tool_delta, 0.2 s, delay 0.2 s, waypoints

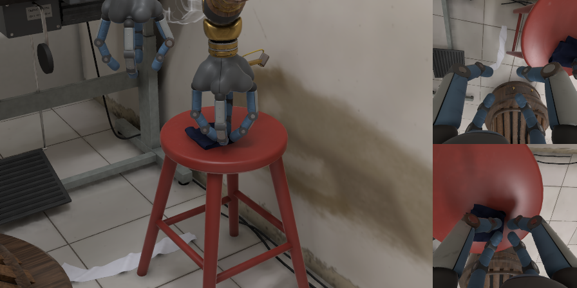R 22 598 1160, 3 100 -4, -14 -4 -99, 25, tips 0 -23 177, 20 0 177, 0 22 176, -20 0 177. L -182 495 1312, 0 100 1, 100 0 -1, 73, tips 0 46 179, 46 0 179, 0 -46 179, -46 0 179. Camera 1078, 0 47 88, 100 -1 0

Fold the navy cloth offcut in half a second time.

R501500511500500500536t500479501i520500502m500518502r476500502 L500500499500500500501t500500500i500500500m500499500r500500500
